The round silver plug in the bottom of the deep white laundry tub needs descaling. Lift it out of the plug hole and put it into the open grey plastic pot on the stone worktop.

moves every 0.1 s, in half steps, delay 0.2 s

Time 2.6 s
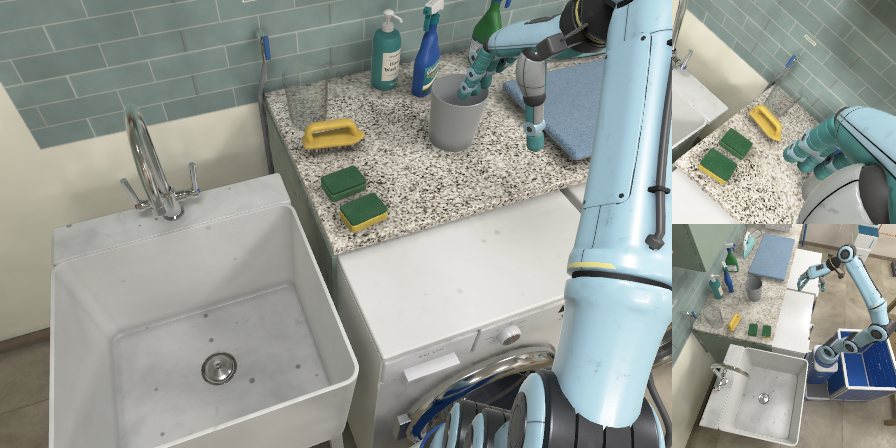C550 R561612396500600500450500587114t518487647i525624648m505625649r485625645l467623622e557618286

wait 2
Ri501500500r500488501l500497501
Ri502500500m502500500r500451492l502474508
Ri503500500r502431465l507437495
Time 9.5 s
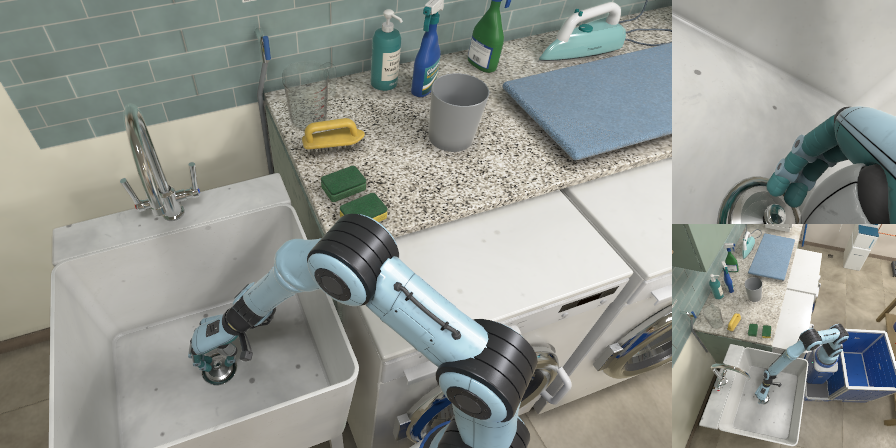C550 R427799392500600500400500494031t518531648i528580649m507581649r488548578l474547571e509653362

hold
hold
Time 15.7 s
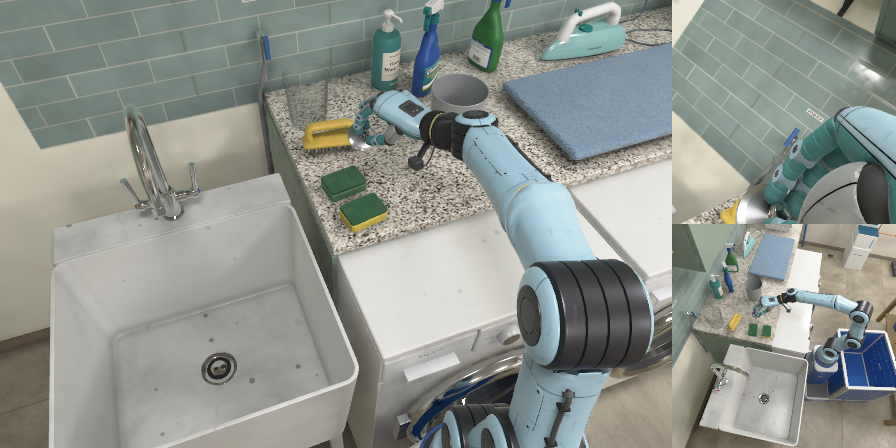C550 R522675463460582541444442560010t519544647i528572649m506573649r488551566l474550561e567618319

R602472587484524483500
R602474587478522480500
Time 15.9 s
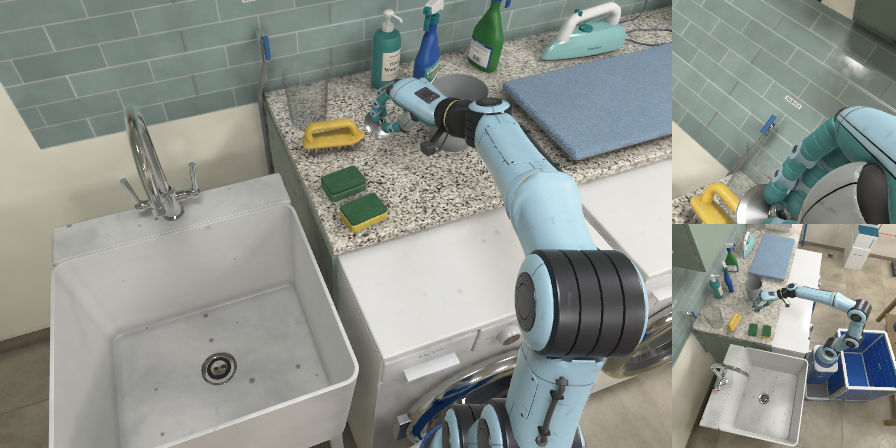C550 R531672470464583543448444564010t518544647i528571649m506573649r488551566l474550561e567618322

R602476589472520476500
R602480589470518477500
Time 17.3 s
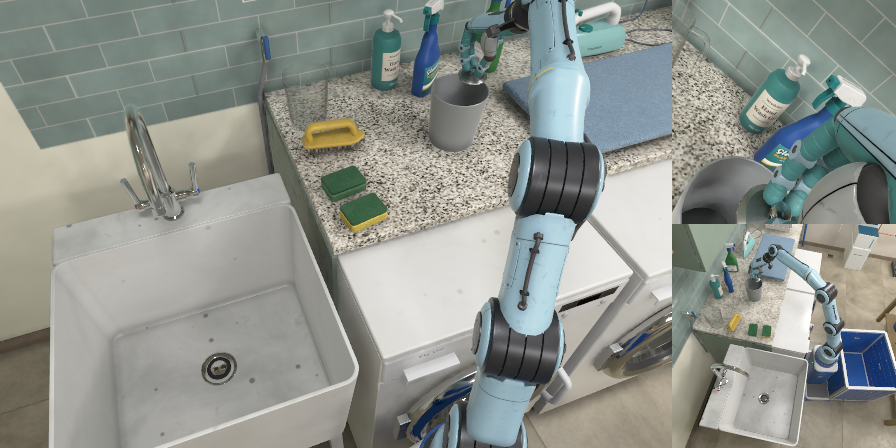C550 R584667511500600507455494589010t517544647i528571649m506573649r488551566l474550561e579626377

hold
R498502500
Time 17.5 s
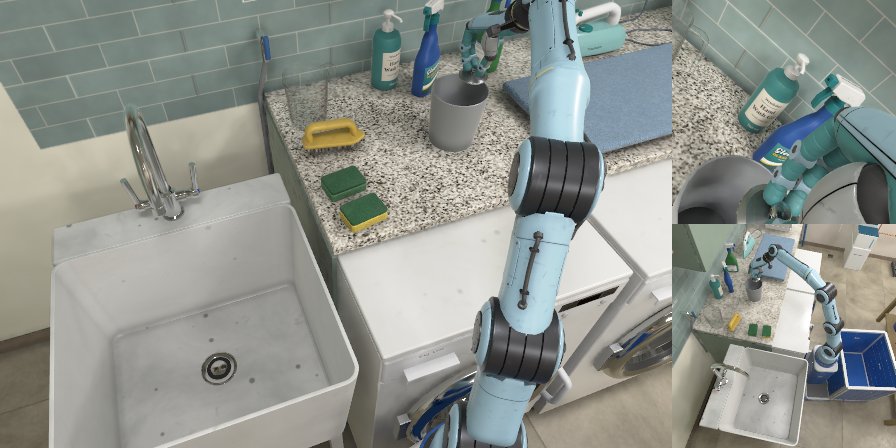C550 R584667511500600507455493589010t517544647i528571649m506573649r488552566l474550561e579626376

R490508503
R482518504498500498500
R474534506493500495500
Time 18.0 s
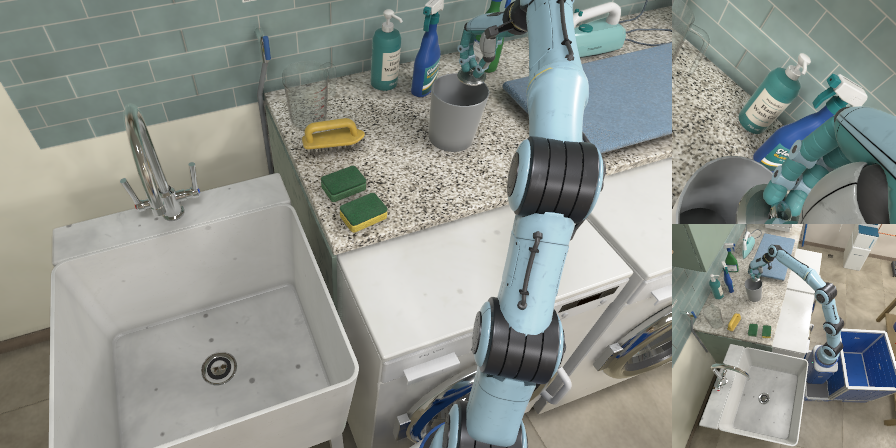C550 R582669512500600507455494589010t517544647i528571649m506573649r488551566l474550561e578626377

R482574506483500489500
R486578505485500489500
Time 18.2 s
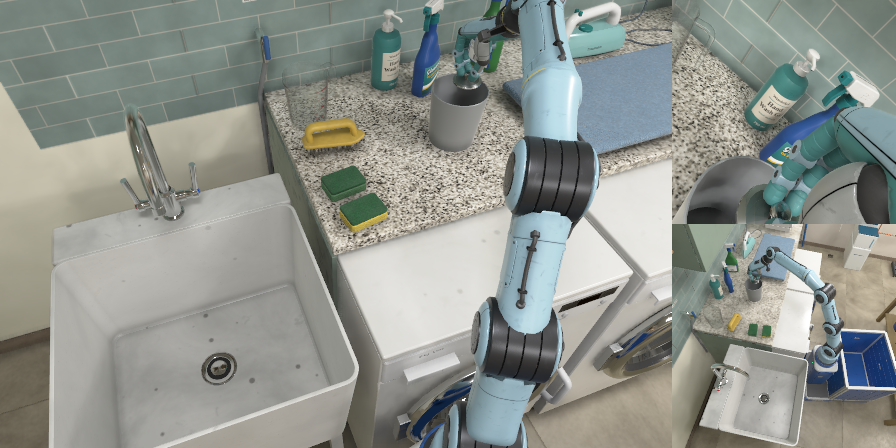C550 R580672512502600504455497589010t517544647i528571649m506573649r488552566l474550561e577627378

R494582503489500493500
R498580500
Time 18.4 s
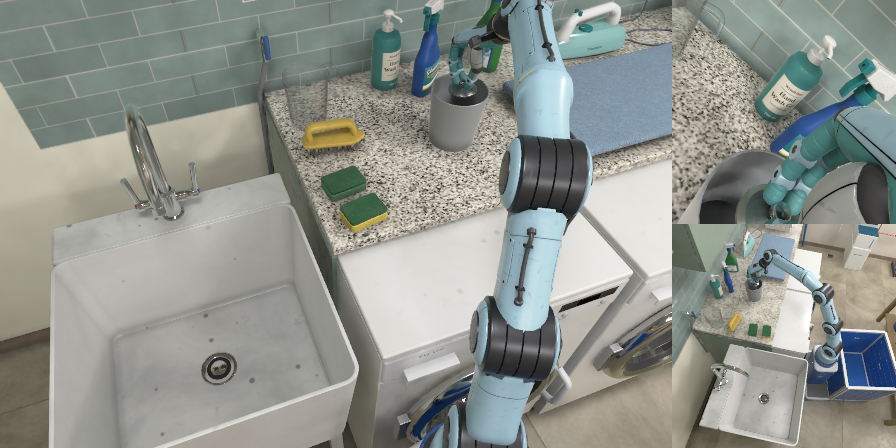C550 R579678512505600499455503589010t517544647i528571649m507573649r488552566l474550561e576628380

R500580500
R500578500
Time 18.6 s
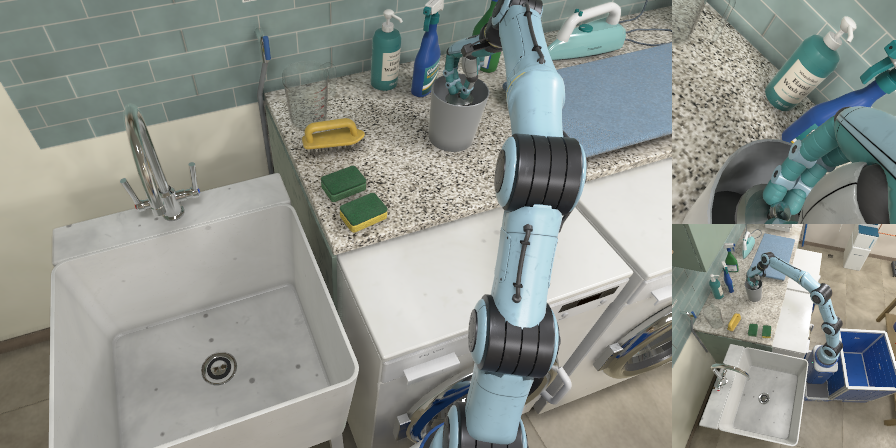C550 R578686513508600495455508589010t517544647i529571649m508573649r488552566l474550561e576629382

R500578500
R500572500
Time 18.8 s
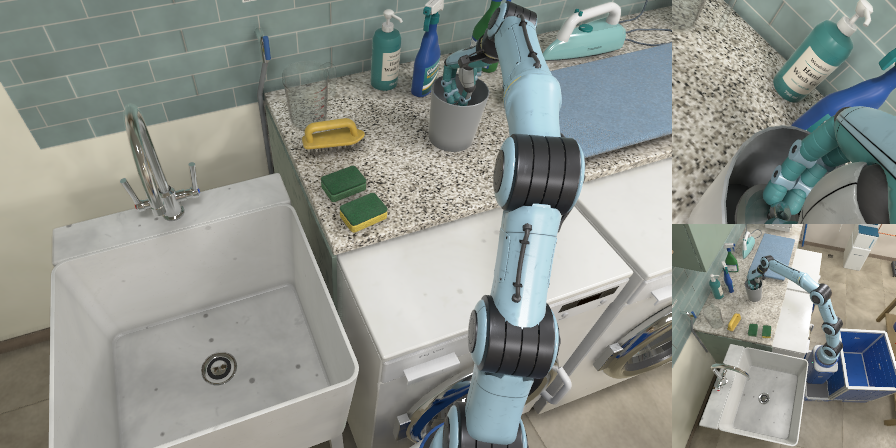C550 R578693512508599495455509589010t517544647i529570649m508573649r488552566l474550561e575630383

R500562500
R500552500
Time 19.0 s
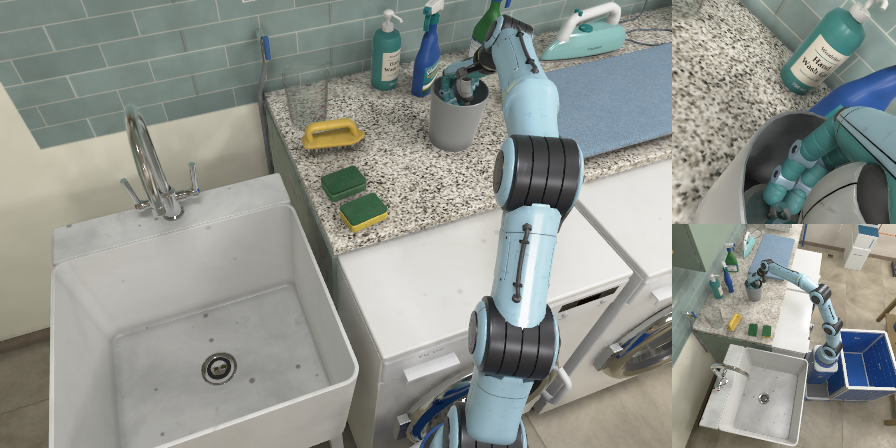C550 R578700512508599495455509589010t517544647i529570649m508573649r488551566l474550561e576630383

R500540498
R500532498
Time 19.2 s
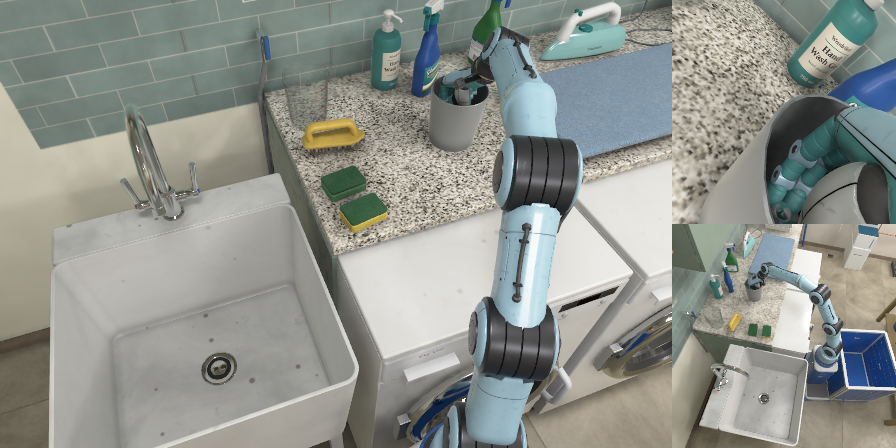C550 R578706513508599495455509589010t517544647i529570649m508573649r488552566l474550561e576631384

R498524500t504527488
R498518500
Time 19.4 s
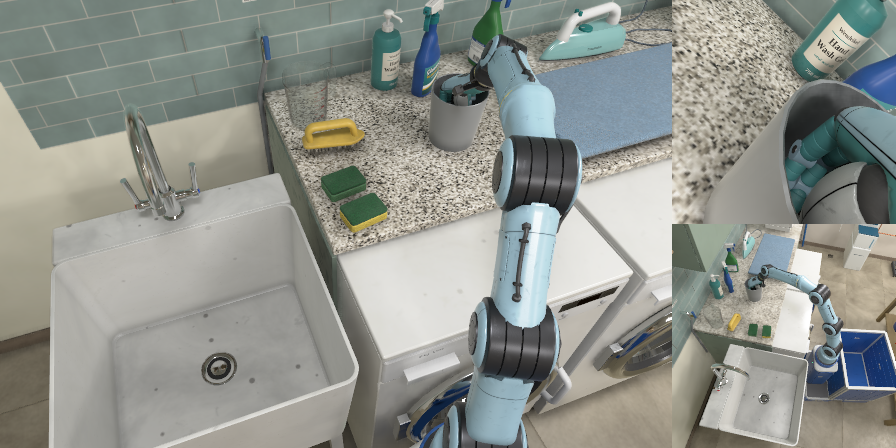C550 R578709513508599495455509589010t517544647i529570649m508573649r488552566l474550561e576632384

R500518500
hold
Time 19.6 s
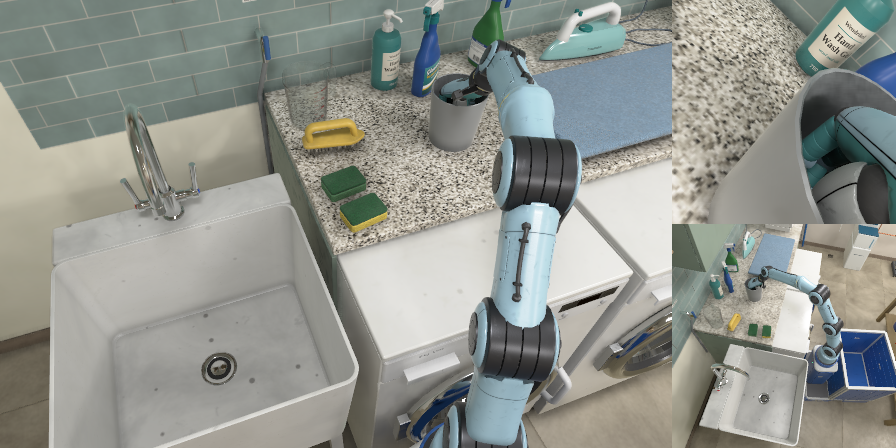C550 R578712512508599495455509589010t517544647i529570649m508573649r488551566l474550561e576632384

R500506500
hold
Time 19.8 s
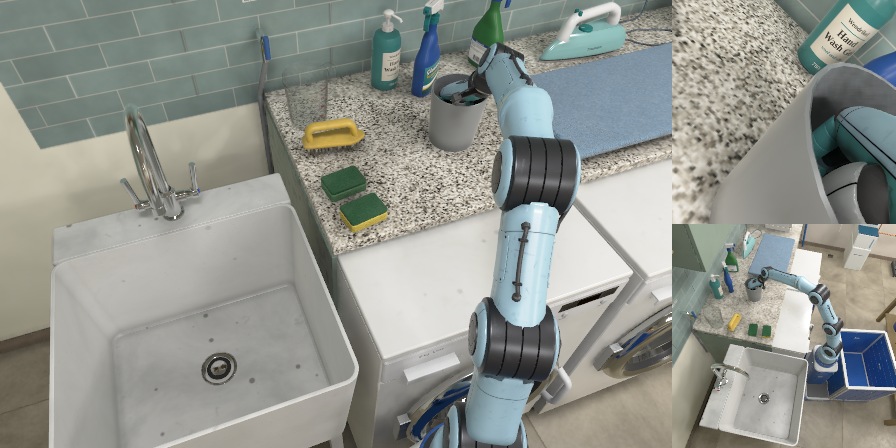C550 R578713513509600495455508589010t517544647i528570649m508573649r488551566l474550561e576632385

hold
hold
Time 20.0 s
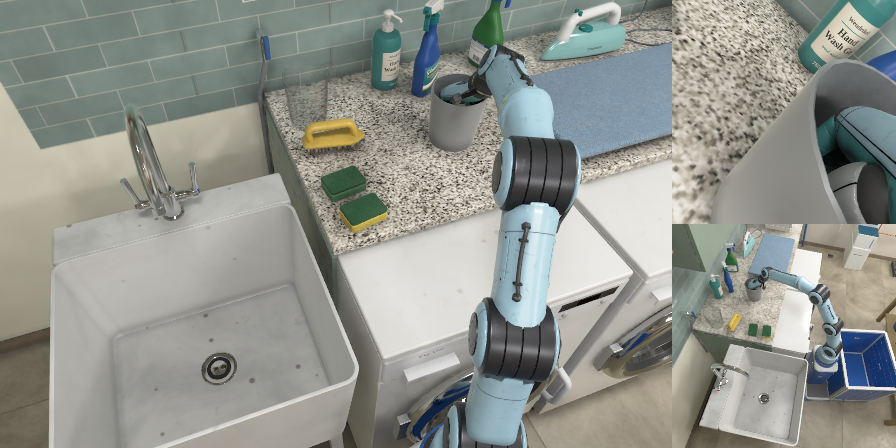C550 R578714512508600495455508589011t517543647i528570648m508573649r488552566l474550561e576632385

Rt503522492i498491497m499487494
Rt501508498i499497499m500495498
Rt500499500i500501500m500501500
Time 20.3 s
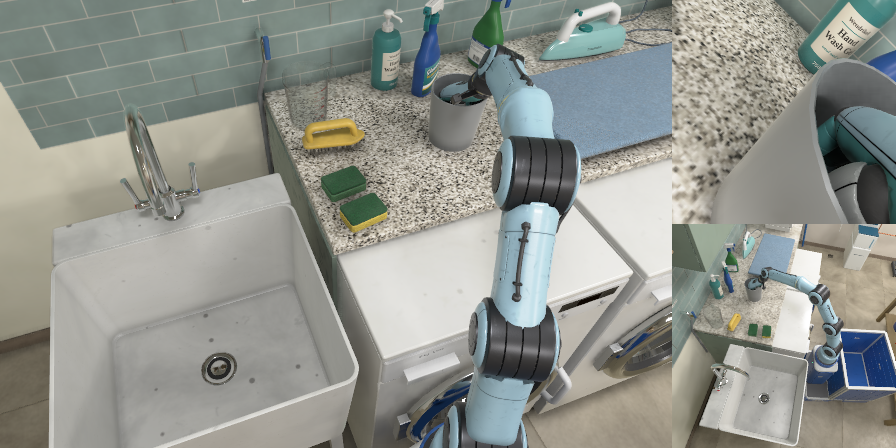C550 R578714513508600495455508589011t517543647i528570648m508573649r488551566l474550561e576632385

hold
Rt500500499i500501500m500501500
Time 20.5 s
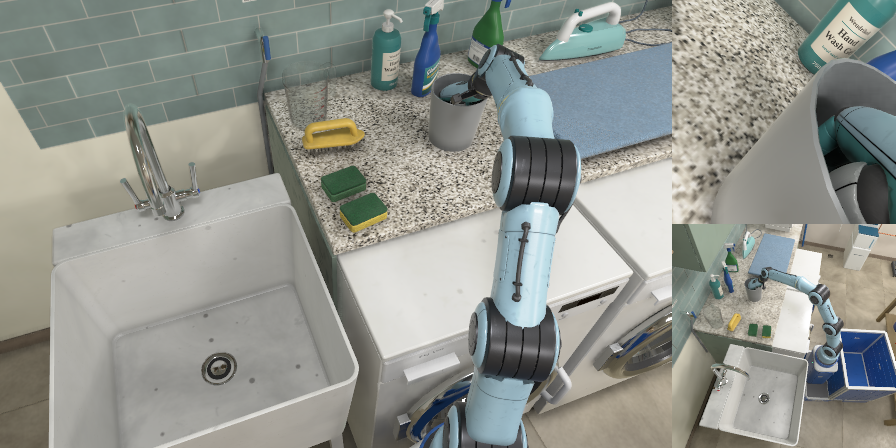C550 R578714513508600495455508589012t517541648i528570648m508573649r488552566l474550561e576632385

Ri500501500m500501500
R500498500
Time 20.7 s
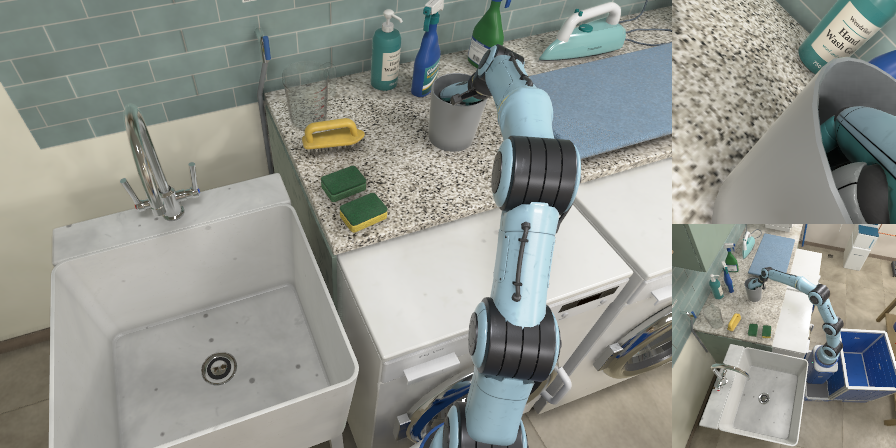C550 R578714513508600495455508589015t517540648i529571648m508574649r488551566l474550561e576632385

R500486500i500501500
R500470500
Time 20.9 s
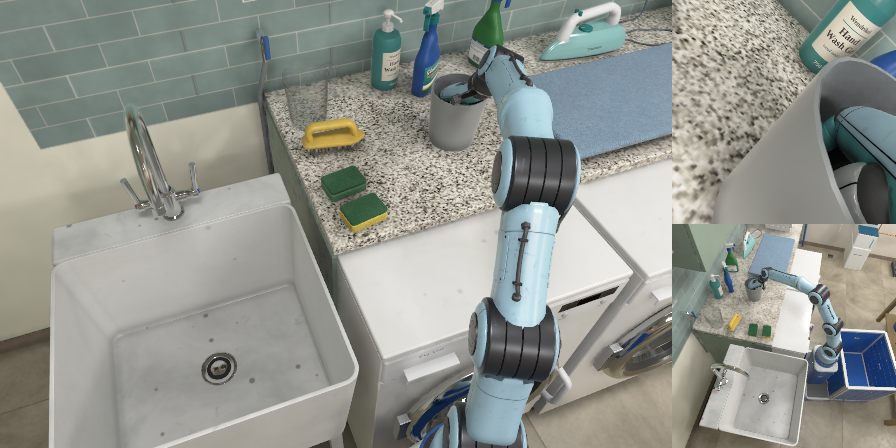C550 R578714513508600495455508589016t517540647i529572648m508575649r488552566l474550561e576632385

R500448500
R500428500t500502500
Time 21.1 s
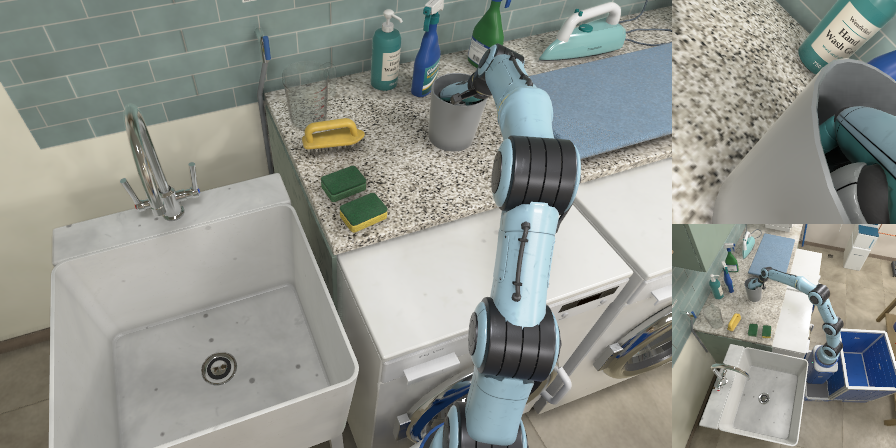C550 R578713513508600495455509589016t517540647i529572648m508575649r488552566l474550561e576632385

R500408500
R500396500
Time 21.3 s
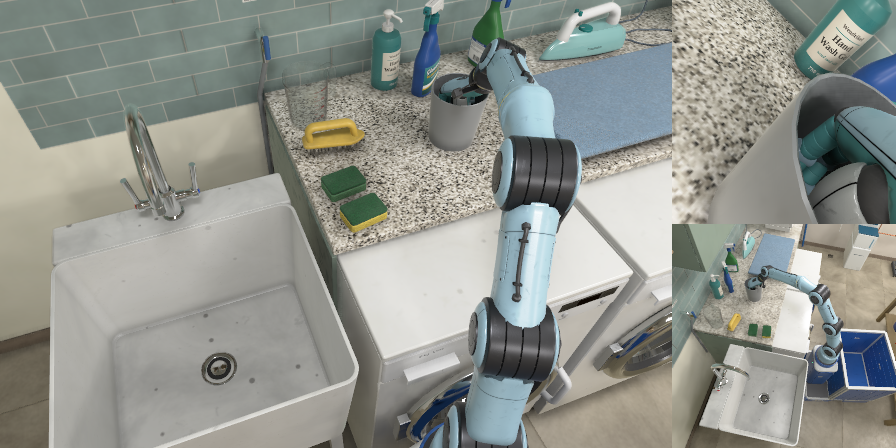C550 R578707513508600495455508589016t517540647i529572648m508576649r488552566l474550561e576631384

R500388500
R500384498
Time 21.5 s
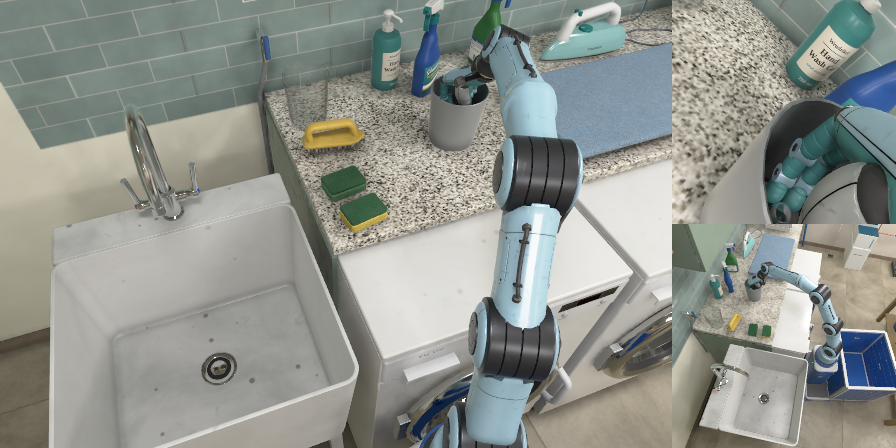C550 R578701513508600495455508589016t517541647i529573648m508576649r488551566l474550561e575631383

R502386498502500504500m500499500
R504388496507500509500m501498499
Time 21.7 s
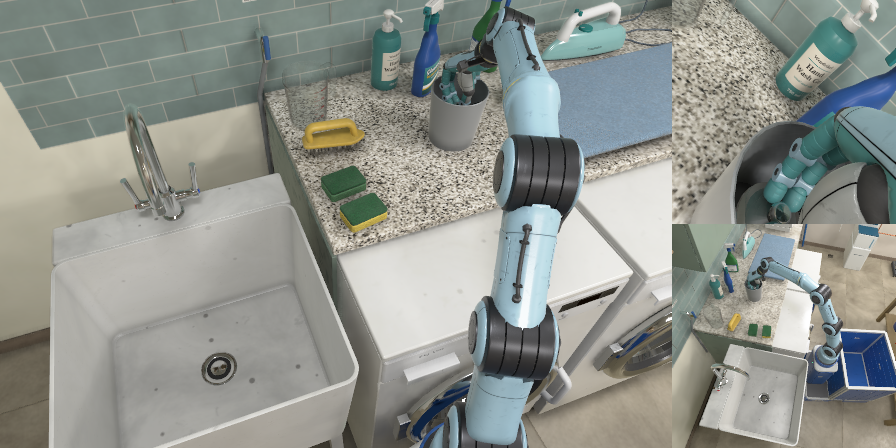C550 R578688513508600495455508589016t517541647i529573648m508576649r488551566l474550561e575630383

R507396491511500513500i499499500
R507406487513500515500t500501499m500498499
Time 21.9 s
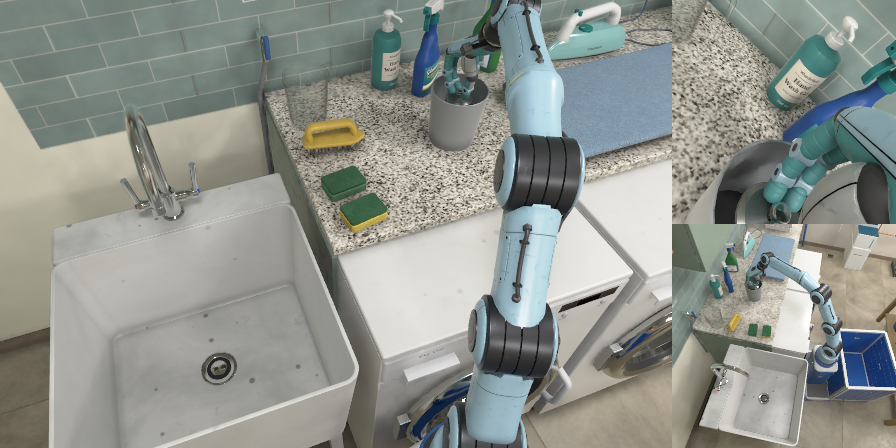C550 R578681512507600496455507589016t517541647i529573648m508576649r488552566l474550561e575629382

R509420485513500513500
R509434485511500511500
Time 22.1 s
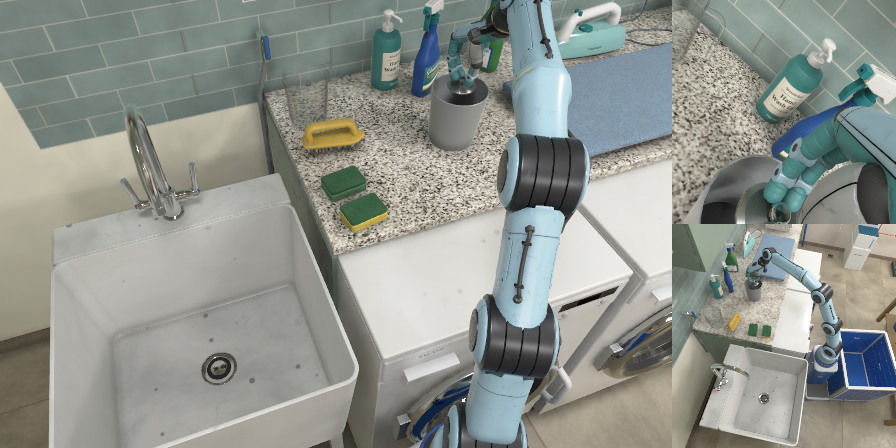C550 R578672512504600499455502589015t517541647i528572649m508575649r488552566l474550561e576628381

R509452485507500507500
R507464487505500506500t501501500r500496512l501496510
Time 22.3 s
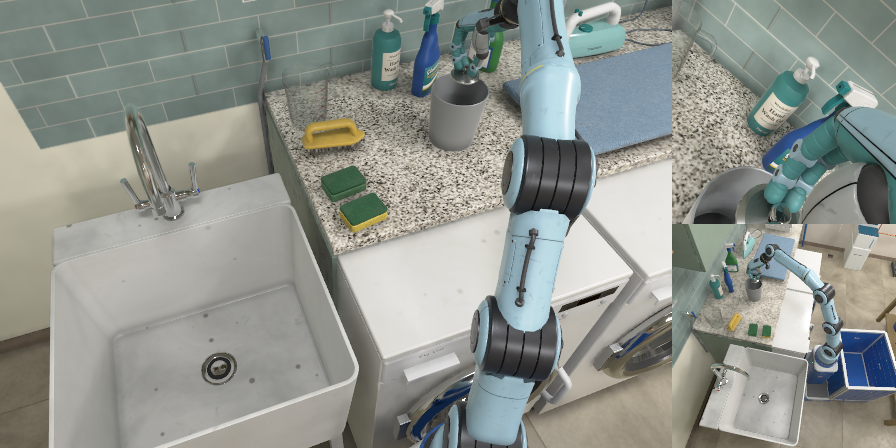C550 R579665511500600504455497589015t517541647i528572649m508575649r488552566l474550561e577627379

R505478491t501505499i500498499m499497499r500497509l501497508
Rt502510497i499495498m499495498r500499503l501499503
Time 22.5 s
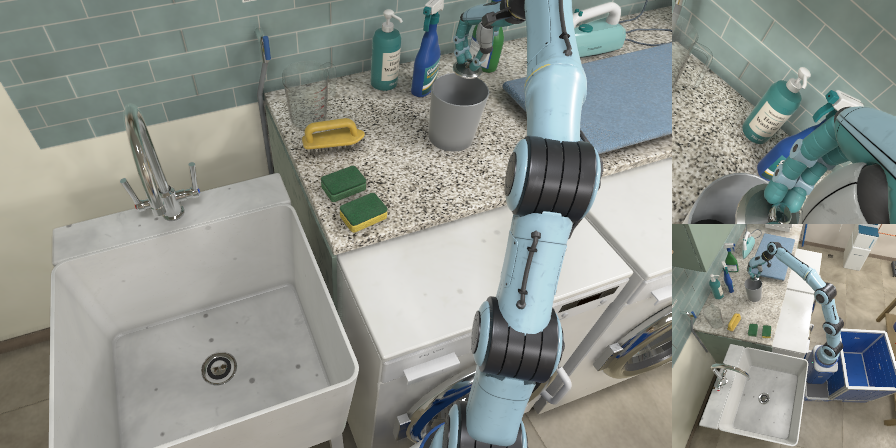C550 R579661510497600505455494589015t517540647i528572649m508575649r488551567l474550561e578626377

Rt501510497i499496499l501501497
Rr500500497
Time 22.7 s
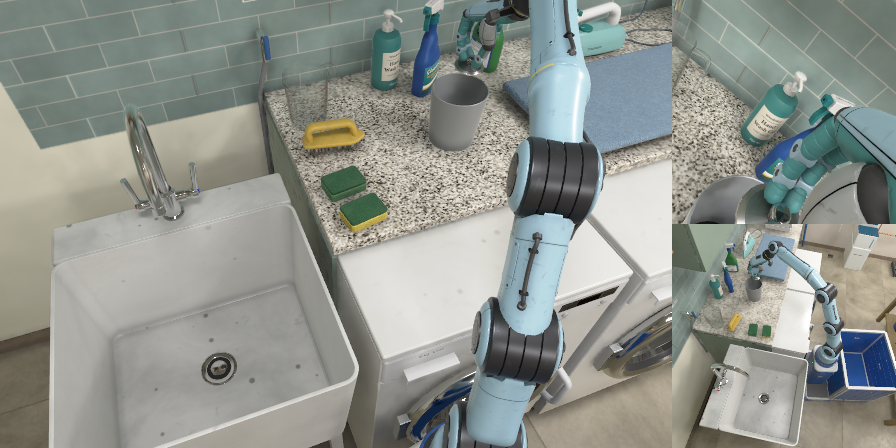C550 R580659509497600506455493589014t518541647i528572648m507575648r488548575l474547568e578626376

Rt500508498r500501497l501501497
R498502500t500507498r500501497
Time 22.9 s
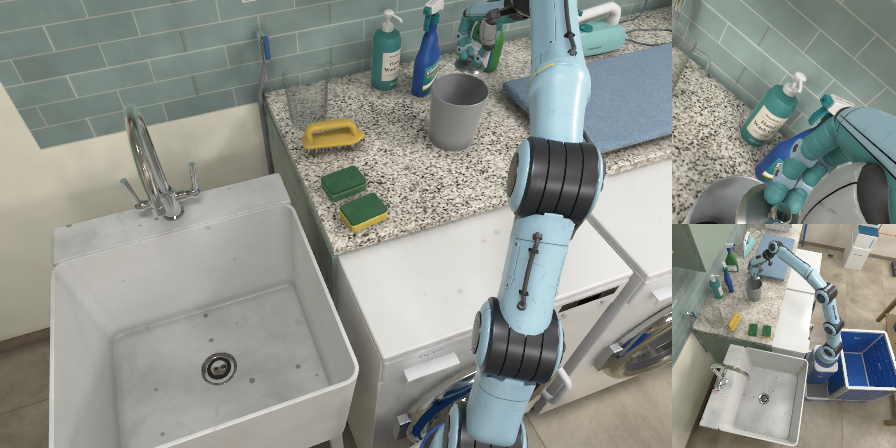C550 R580659509496600506455493589013t518542647i528572648m507574648r488549573l475548566e578626376

R497510506r500501497l500501497
R493522513498500498500t500506499i500497499m500496499r500501497
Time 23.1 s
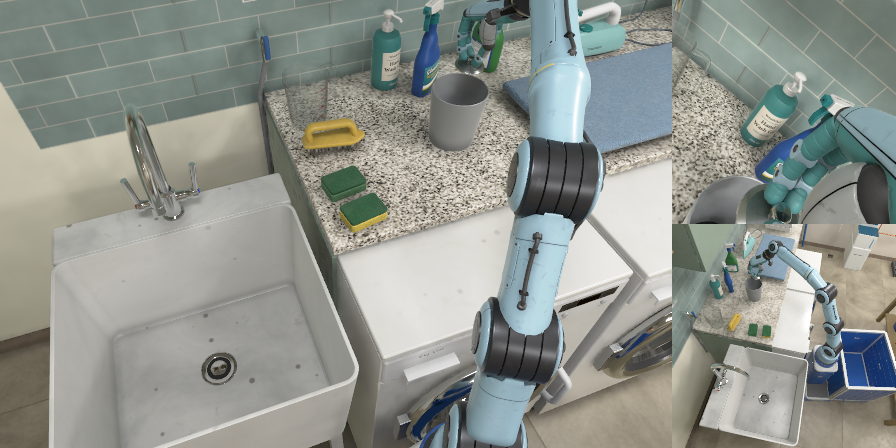C550 R580659509496600506455493589013t518542647i528572648m507574648r488549571l475548564e578626376

R491540515496500496500t500505499m500497499l500501498
R491556515493500493500t500504499i500498499r499501498l500501498
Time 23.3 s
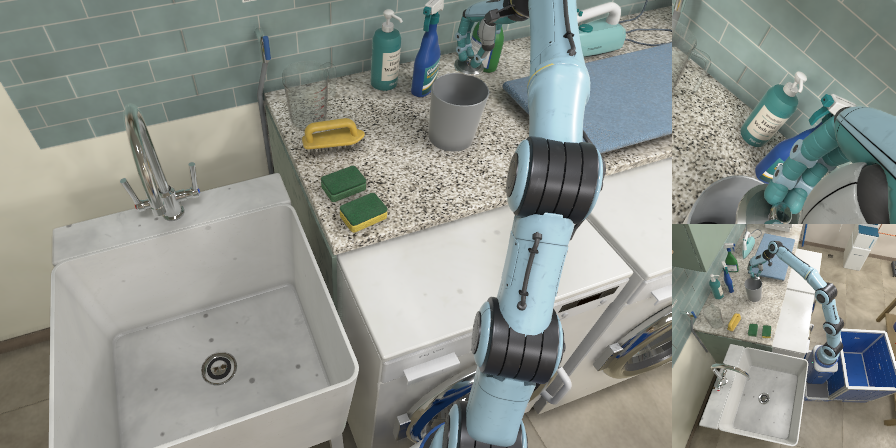C550 R579660509497600506455493589013t518542647i528572648m507574648r488550569l475549562e578626376

R493568513491500489500t499502499i500499500m500498499l500501499
R495578512489500487500t499501500i500500501m500499500r500500501l500500501
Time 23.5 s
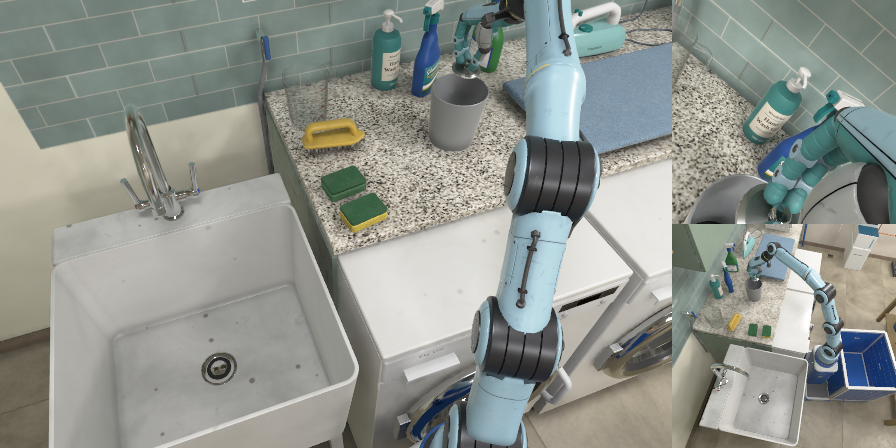C550 R579664511498600505455495589013t518542647i528571648m507574648r488550568l474549561e578626377

R495580509487500487500t499500500r500500503l501499503
R497580506489500489500r500499503l501498503
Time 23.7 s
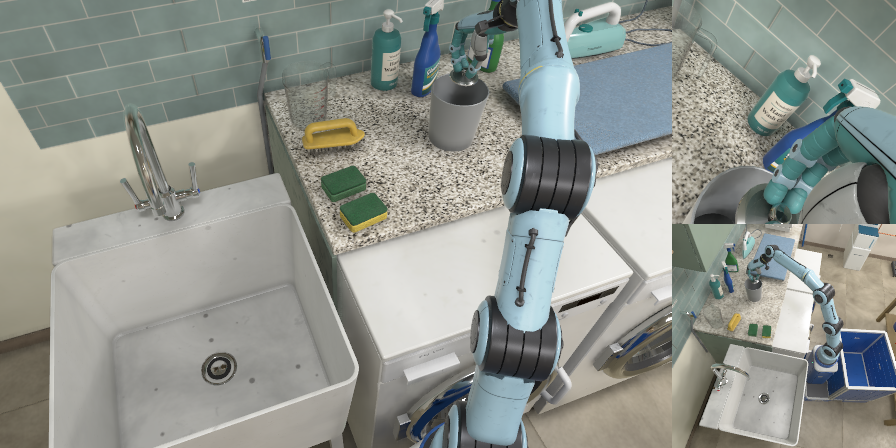C550 R578672512502600501455500589015t517541647i528572649m507575649r488550567l474550561e577628380

R496580502491500491500t500501500r500499503l501498503
R498582502r500499503l501499503
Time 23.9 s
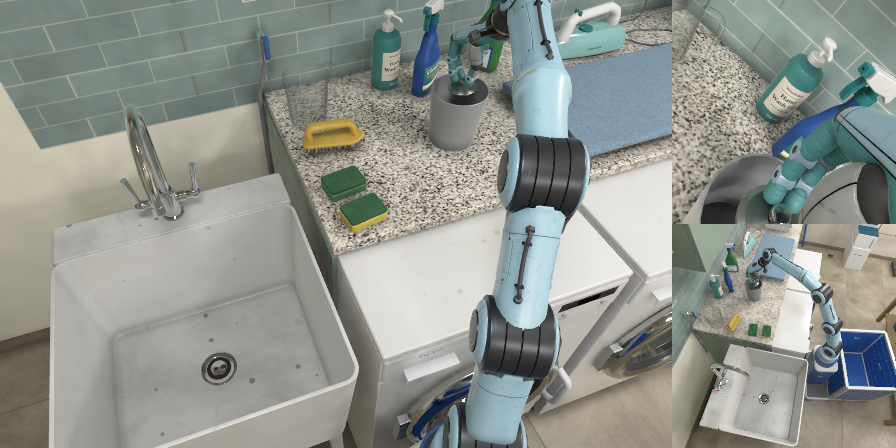C550 R578679513506600497455505589015t517540647i528572649m507575649r488550570l474549563e576629382

R498582500498500496500t500501500r500499503
R500578500r500499503l500500503
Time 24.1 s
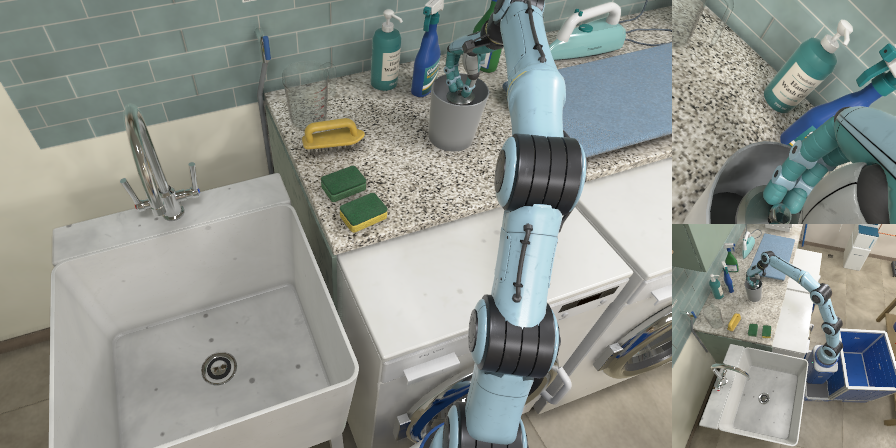C550 R578684513507600495455508589015t517540648i528572649m507575649r488549571l475548564e576629383

R500578500t501500500r500500503
R500576500r500500502
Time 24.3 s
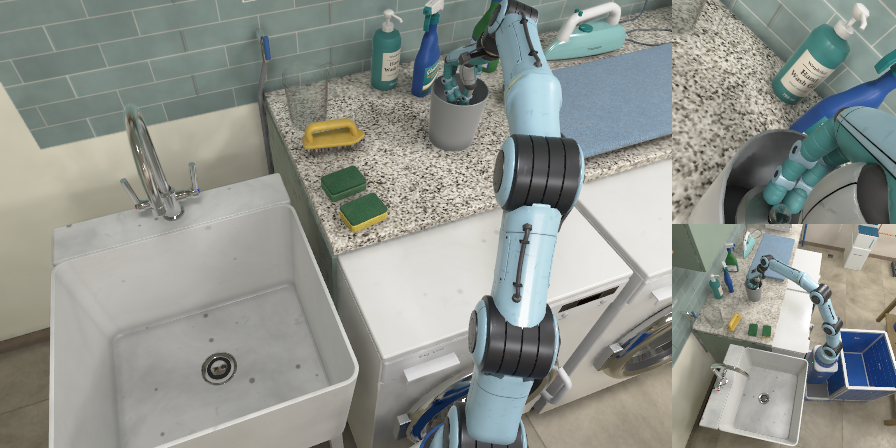C550 R578693513508599495455509589015t517540648i528572649m507575649r488548574l475547567e575630383

R500570500l501499501
R500560498r500500501
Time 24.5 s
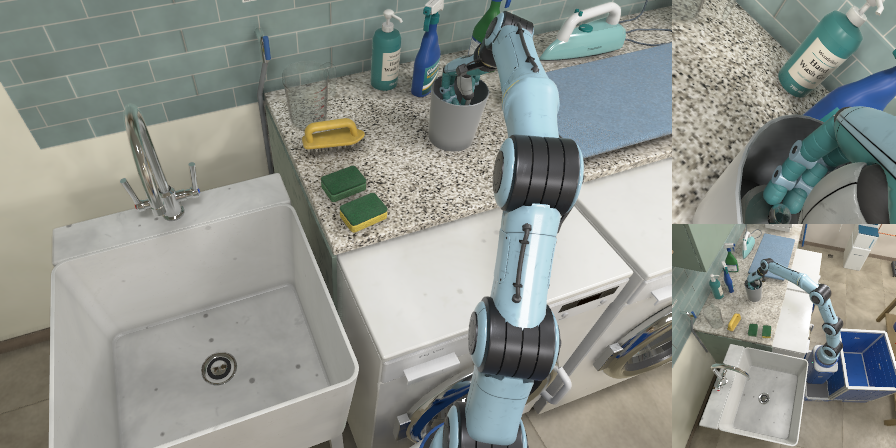C550 R578698513509599495455509589016t517540648i528572649m507575649r488548575l474547568e575630383

R500548498
R500540500r500500501l500500501
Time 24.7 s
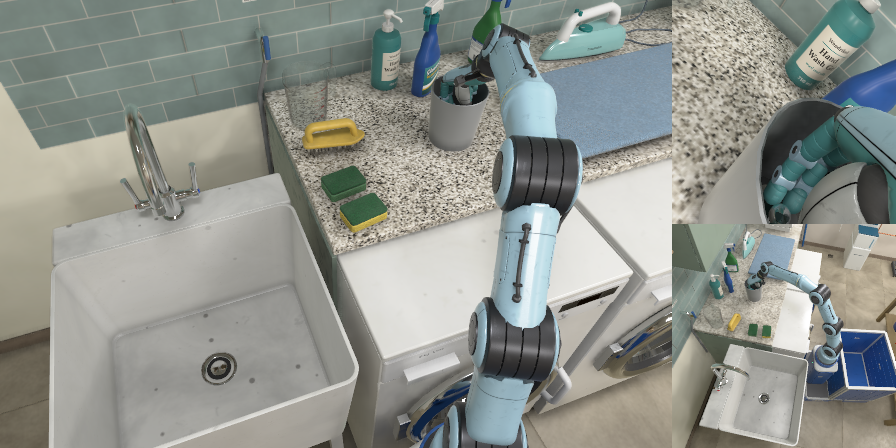C550 R578704513509599495455509589016t518539648i528572649m507574649r488548575l475547568e576631384

R500530500
R500524500
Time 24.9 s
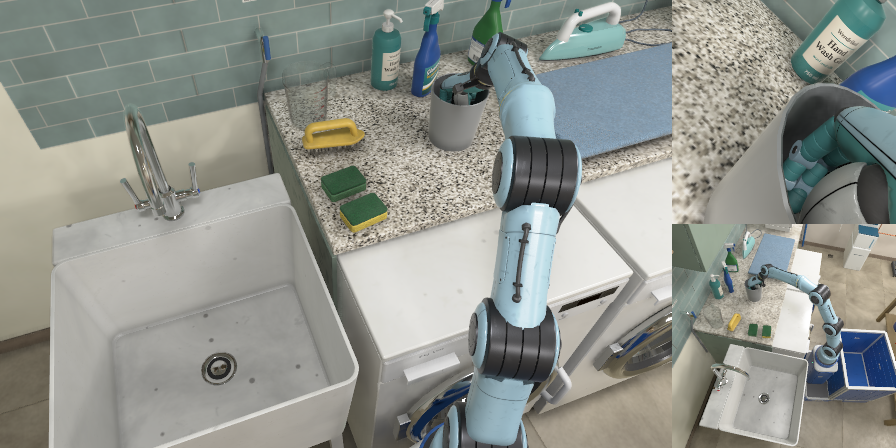C550 R578708513508599495455509589016t518539648i528572649m507574649r488548576l475546569e576632384

R500520498
R500516500
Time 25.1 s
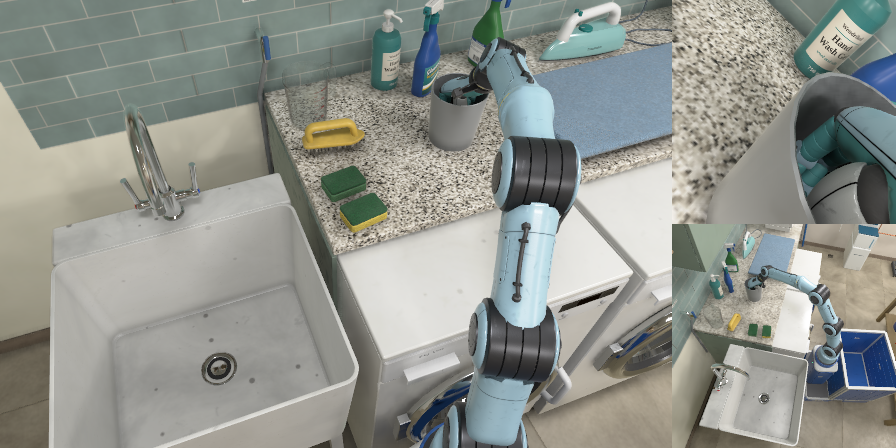C550 R578711513509599495455509589016t518539648i528572649m507574649r488548576l475547569e576632384

R500512500
hold
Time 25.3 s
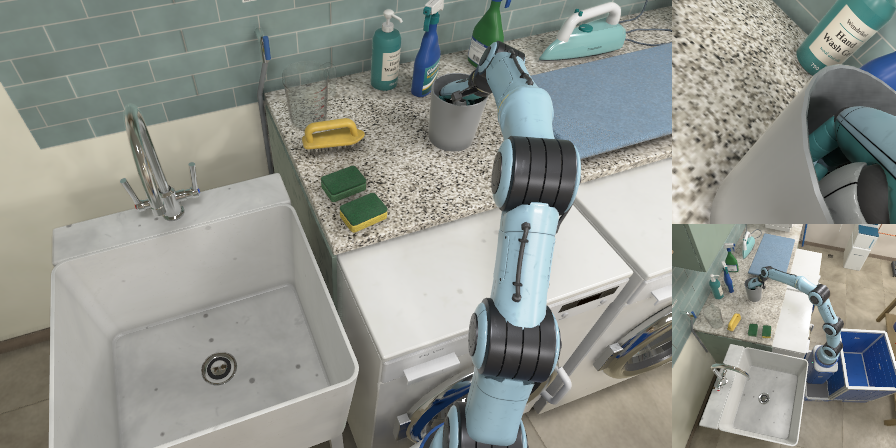C550 R578713513509599495455509589016t518539648i528572649m507574649r488548577l474547569e576632385

hold
hold
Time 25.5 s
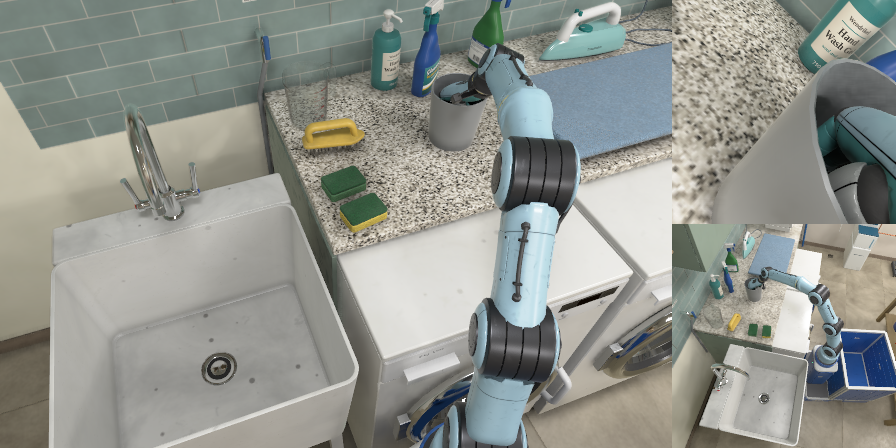C550 R578714513509599495455509589016t518539648i528571649m507574649r488548577l474547569e576633385

hold
Rm501500500
Rt500499500m500501500
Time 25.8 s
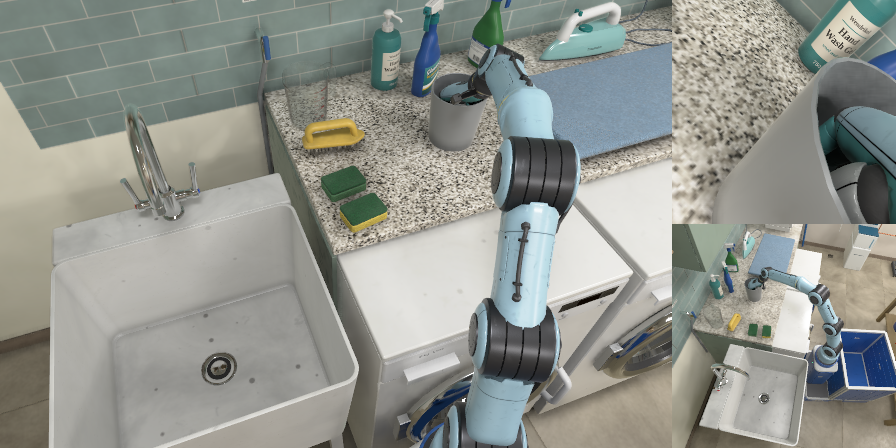C550 R578714513509599495455509589016t518539648i528571649m507574649r488548577l474547569e576633385

Ri500501500
Rt500499500i500502500m499501500
Rt500498500m500502500
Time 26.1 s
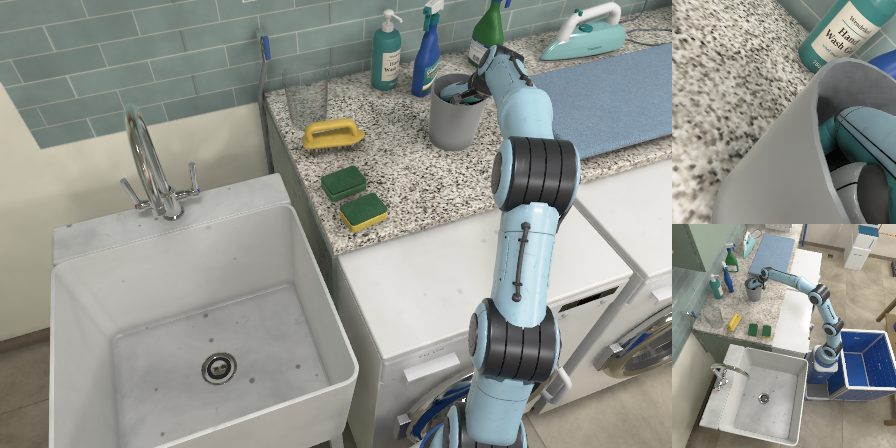C550 R578714513509599495455509589016t518539648i528571649m508575649r488548577l474547569e576633385

Rt500495500i500506500m500505500r500500501l500500501
Rm501503500
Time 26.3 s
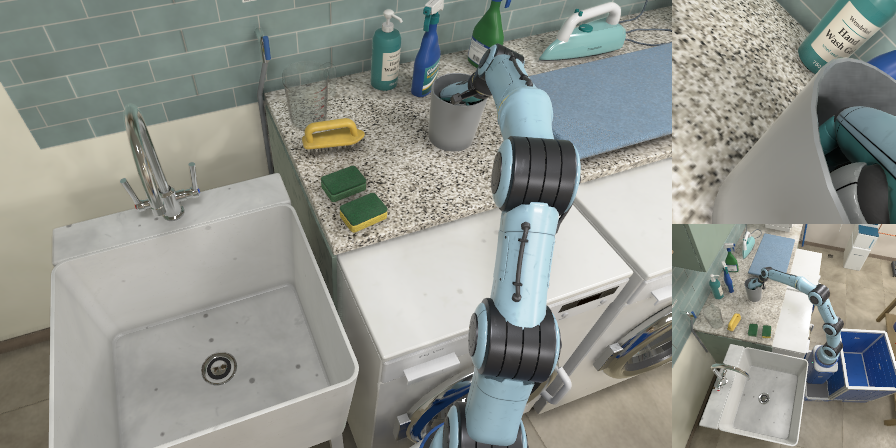C550 R578714513509599495455509589018t518538648i528573649m507575649r488548577l474547569e576633385

Rt500496500r500500501
hold
